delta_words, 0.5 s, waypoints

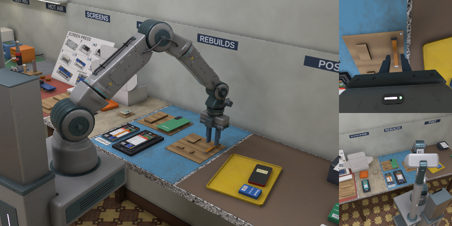R 200 727 1384, 0 100 0, 76 0 -64, 28. Base. Camera 771, 1 40 92, 100 -3 0

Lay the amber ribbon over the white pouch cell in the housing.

R down 21 away 1 cw 1 B500500500
